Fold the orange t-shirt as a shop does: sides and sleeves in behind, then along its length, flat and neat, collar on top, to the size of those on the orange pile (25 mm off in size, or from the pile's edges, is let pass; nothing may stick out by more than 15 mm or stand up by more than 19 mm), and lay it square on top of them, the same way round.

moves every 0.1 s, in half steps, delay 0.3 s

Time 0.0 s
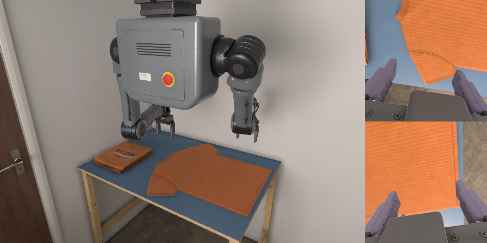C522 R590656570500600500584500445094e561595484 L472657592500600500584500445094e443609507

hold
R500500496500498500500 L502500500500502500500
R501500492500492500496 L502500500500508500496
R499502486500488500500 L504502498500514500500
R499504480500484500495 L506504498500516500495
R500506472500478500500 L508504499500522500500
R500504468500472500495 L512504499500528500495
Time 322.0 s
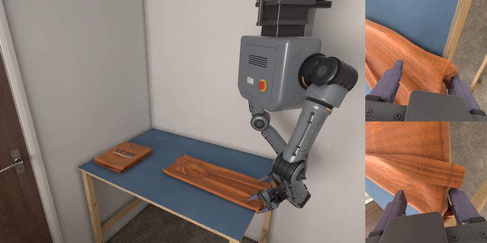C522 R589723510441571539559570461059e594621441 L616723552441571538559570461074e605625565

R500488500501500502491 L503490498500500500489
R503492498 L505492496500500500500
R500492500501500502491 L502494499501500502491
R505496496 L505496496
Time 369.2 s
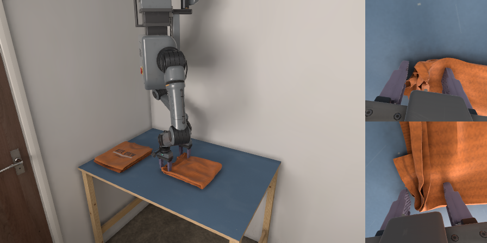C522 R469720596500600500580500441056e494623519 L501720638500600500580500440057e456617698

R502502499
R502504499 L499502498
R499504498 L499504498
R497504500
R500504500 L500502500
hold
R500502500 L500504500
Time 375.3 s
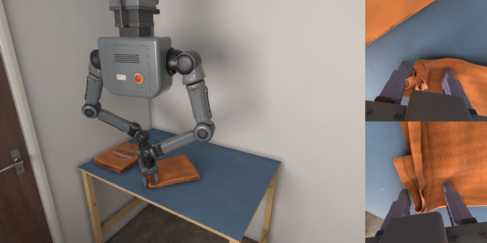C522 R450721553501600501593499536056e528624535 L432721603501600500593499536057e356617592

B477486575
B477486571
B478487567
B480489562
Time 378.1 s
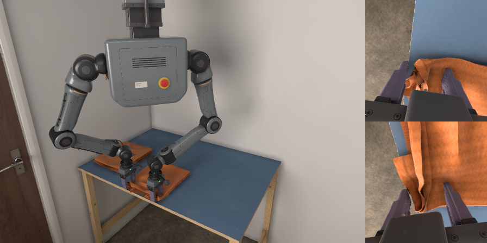C522 R461721526500600501554500584056e536624555 L418721555501600501555499584057e361617506

R503502508500498500500 L500502507500498500500 B496502496
R502502509 L499502508 B496503495
R503502510500498500497 L500500507500498500500 B495503494
R502500513498496501500 L500500510500498500500 B495503494
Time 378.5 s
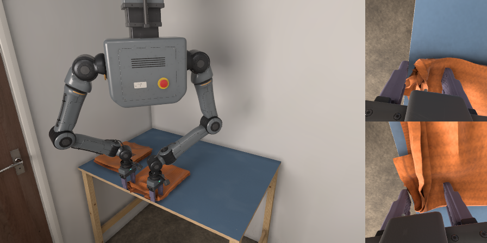C522 R461721526500600501554499584059e536623553 L418721555501600501554499584057e361618506

R505500514 L502502509500496500500 B494504493
R505502516500498500500 L500502510 B493504492
R502502516500496500500 L499500511498498501500 B493505492
R504502518500496500500 L502500512498496501500 B492505492
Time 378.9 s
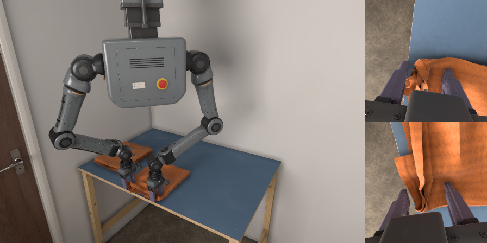C522 R462721526499600501554500584056e537623550 L418721555501600501554498584057e360618506

R503502520500496500500 L500502513500496500500 B492505491
R505500519500496500500 L500502513500496500500 B491505490
R505500522500496500500 L500500516500496500500 B491506489
R505502522500496500503 L502502514500496500500 B490507489
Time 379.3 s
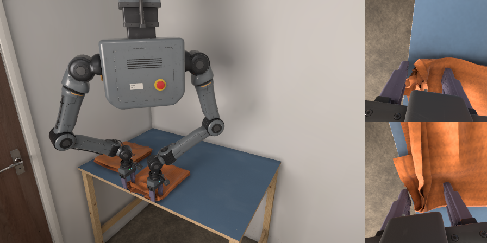C522 R461721526500600501553499585056e538622545 L418721555501600501555499584057e361619505

R504502523500496500503 L500502516500496500500 B490507488
R505502524500496500503 L502500517500494500500 B490507488
R506500524499494501503 L500500518500494500500 B489507487
R504500526499494501503 L499502517499496501500 B489507487
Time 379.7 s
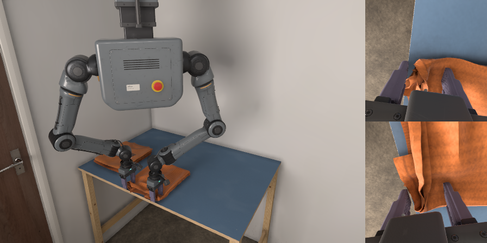C522 R461721526500600501554499584056e539622539 L418721555501600501555498584057e360620505

R507502526500496500500 L501502518499494501500 B488507487
R506502530500496500500 L501500521500494500500 B488508486
R507502527500494500500 L501502518500494500500e507502513 B488508485
R507502530500494500500 L500502520500494500500e507502516 B488508485
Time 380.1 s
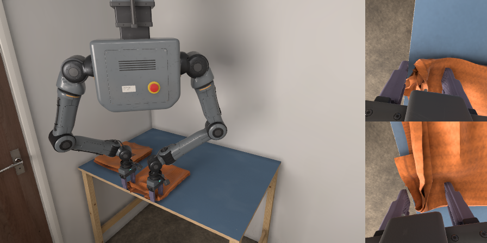C522 R461721526500600501554499584059e540621531 L418721555501600501554499584057e361621504

R509500531500494500497 L501500521500494500500 B487508486
R508502530500494500496 L502500521500494500500 B486509485
R508502530500494500500 L502502521500494500500 B486509484
R507502531500494500503 L499502521499494501500 B487509484
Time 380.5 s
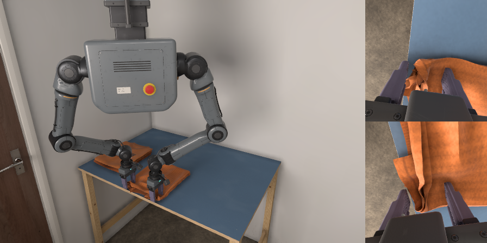C522 R462721526500600501554499584056e539621522 L418721555501600501554498584057e360621505

R507502531499494501500 L501500523499494501500 B487509484
R506500532499494502500 L500500521500494500500 B486509484
R507500532500492500500e498498517 L500502521500494500500 B486509484
R507502532500492500500e497498519 L502502523500494500500 B486509484
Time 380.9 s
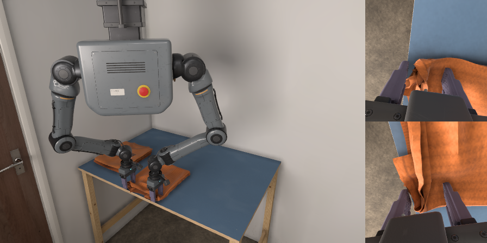C522 R461721526499600501554499584055e537620513 L418721556501600501555499584057e360622505

R508502535500494500500e496498515 L501500524500494500500 B486509484
R508500535500494500500e497500513 L500500523500492500500 B485510483
R509500535500494500500e496500515 L502502524500492500500 B485510483
R509502532500494500500 L500502523500494500500 B486509483
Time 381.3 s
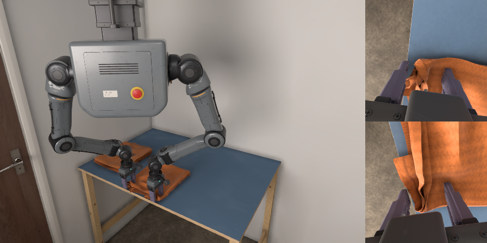C522 R461721526499600501554499584058e535620505 L418721555501600501555499584057e360622505

R508502533500494500500 L501500523500494500500 B486509484
R507502535498494499500 L501500523500494500500 B486509484
R507500532498492499500 L501500523500494500500 B486509483
R506500533500494500500 L502502523499494502500 B486509483
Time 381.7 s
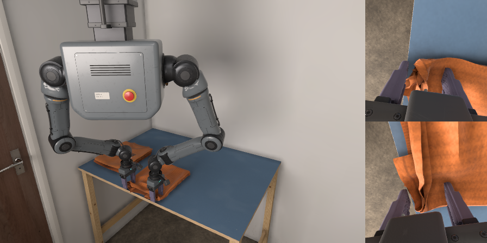C522 R462721526500600501554499584058e531619497 L418721555501600501555498584057e359623505

R508502532499494502500 L502502523499494502500 B486509484
R508502531499494502500 L500500522500494500500 B486509484
R509502531500494500500 L502500523500494500500 B486509484
R507500530500494500500 L501502522500492500500 B486509485
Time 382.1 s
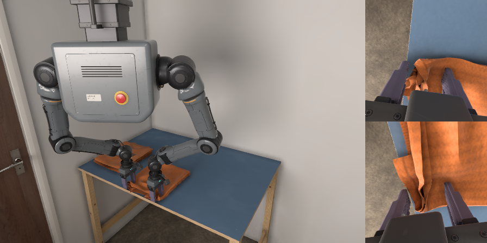C522 R462721526500600501554500584058e526619490 L418721556500600501555499584057e360623505

R508500530500494500500 L502502520500494500500 B487509485
R506502529500494500500 L501500519500494500500 B487509485
R506502531500494500500 L500500521500494500500e509496517 B487508485
R505502528500494500500 L501502519498494499500e510496519 B488508486
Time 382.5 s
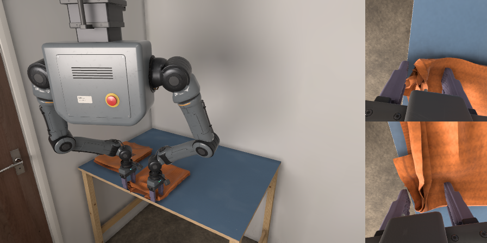C522 R462721526500600501554500584058e522619484 L418721555501600501555499584057e360623505

R506500528500494500500 L501502519500494500500 B488508486
R507500526 L502500519500494500500 B488508486
R506502523500496500500 L500500518 B489507487
R506502525500494500500 L500500518500496500500 B489507488
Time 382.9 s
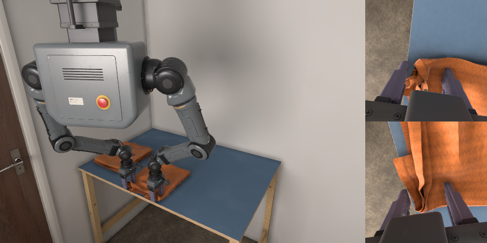C522 R462721526500600501554499584058e517618479 L418721556501600501555498584057e359622506

R506500525500494500500 L501502516500494500500 B489507488
R505500522497496501500 L502502514 B490507488
R505500524499496502500 L502500516500496500500 B491506489
R506502522500496500500 L500500515500496500500 B491506489
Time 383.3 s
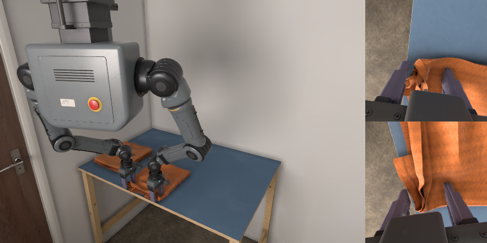C522 R462721525500600501554499584058e512618475 L418721555501600501555499584057e359622506

R506502518500496500500 L501502513500496500500 B491506490
R503500519500496500500 L501502513499496502500 B491505490
R506500518500496500500 L502500512499496502500 B492505491
R505502515 L500500511500496500500 B493505492
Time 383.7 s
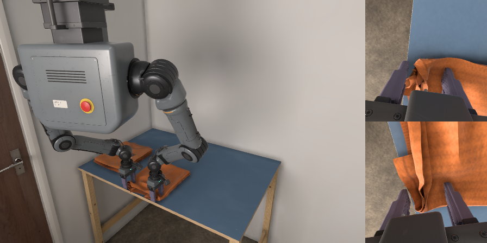C522 R461721526499600501554500584058e508617472 L418721555501600501555498584057e359621507

R502502516500498500500 L498502510 B494504492
R503500514500496500500 L501502509500498500500 B494504493
R504500512 L503500510 B494504494
R502502511498498499500 L499500508500498500500 B495503494
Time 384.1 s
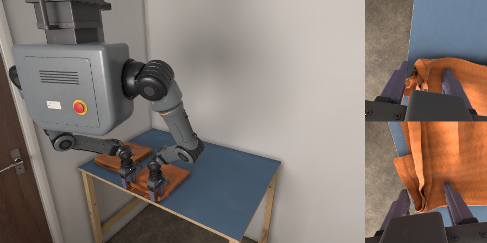C522 R461721526500600501555499584058e505616470 L418721555501600501555499583057e359621507

R503502510 L500502506 B496503494
R504500508500498500500 L500502506498498499500 B496502495
R500500506 L499500504 B496502497
R502502505 L501500503500498500500 B497502497
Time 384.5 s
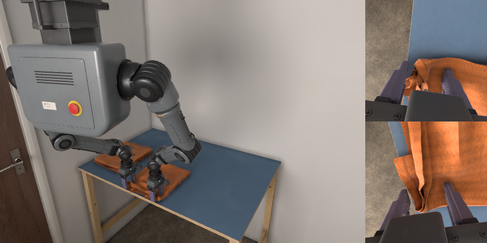C522 R462721526500600501555500584058e502616469 L418721556501600501555498583057e359620508

R501502504
R501500503500498500500 L501502503 B499501498
hold
hold
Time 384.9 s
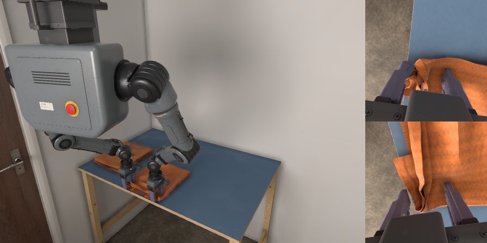C522 R462721526500600501555499584058e500616468 L418721555501600501555498583057e359620507

R500502500 L500500500
hold
hold
hold
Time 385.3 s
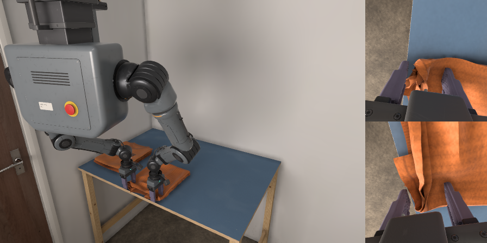C522 R462721526500600501554499584058e500615468 L418721555501600501555499583057e359620508

R500500500 L500500500
L500498500
R500500500e505510498 Le495512496
Re510520495 Le489524494
Re511524493 Le488530492
R500498500e511526493 Le491532490
Re511532493 Le491536490
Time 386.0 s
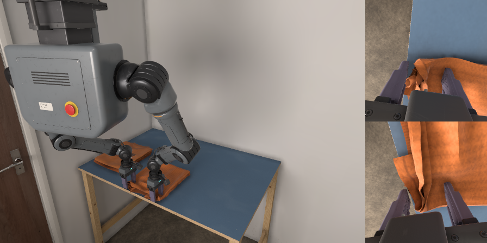C522 R462721526500600501554499584058e501618467 L418721555501600501555499583057e358622507

Re511536493 Le491542489
Re508538494 Le494544485
Re508538496 Le499544485
Re506538496 Le501544485
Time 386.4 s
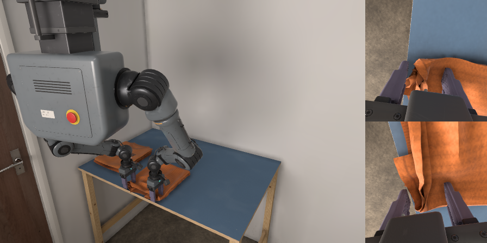C522 R462721526500600501554499584058e504625466 L418721555501600501555498583057e356631505

Re503538497 Le503544486
Re503538499 Le508544484
Re500536500 Le510542484
R500502500e499532502 Le511536487
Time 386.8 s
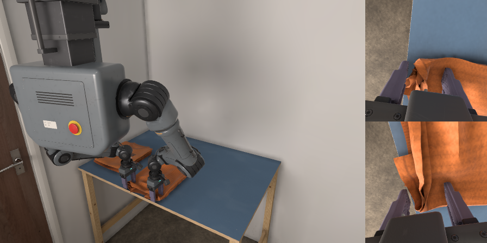C522 R462721526500600501554499584058e505633465 L418721555501600501555498583057e356641501

Re499526504 L500502500e510530489
Re499520504 Le510522491
R500502500
hold
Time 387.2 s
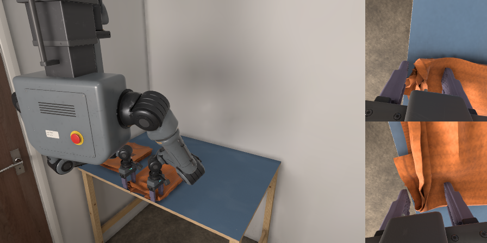C522 R462721526500600501554499584058e505640465 L418721555501600501555498583057e358649498

L500502500
hold
hold
hold
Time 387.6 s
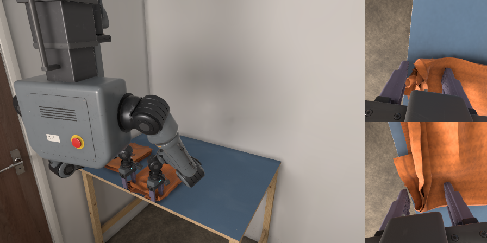C522 R462721526500600501554499584058e505641465 L418721555501600501555499583057e359650497

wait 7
L500502500
R500502500
R500504500 L500504500
hold
hold
R500504500 L500504500
R499504497 L499504497
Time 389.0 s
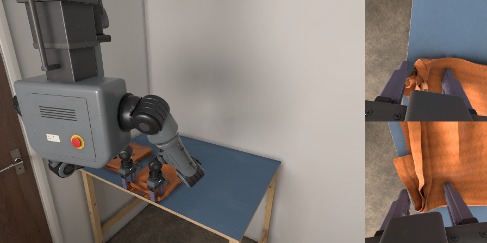C522 R462722526500600501554499584058e505641465 L418722556501600501555499583057e359650498

R498504495 L498504495
R496504492 L494504492
R493504489 L491504489
R491504484 L489506483
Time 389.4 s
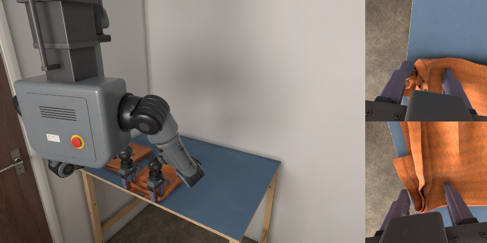C522 R462722526500600501554499584058e505641465 L418722555501600501555498583057e358650497

R489504482 L488506481
R489506482 L488506481
R489506483 L488506481
R489504482 L488506481
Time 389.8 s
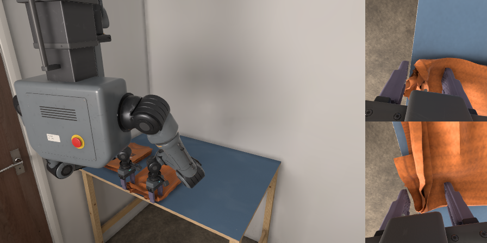C522 R460722524500600502554498584058e505642463 L417722553502600502555498583057e356651495

R488506481 L488506481
R488506481 L488506479
R488504481 L488506481
R489506482 L488506481
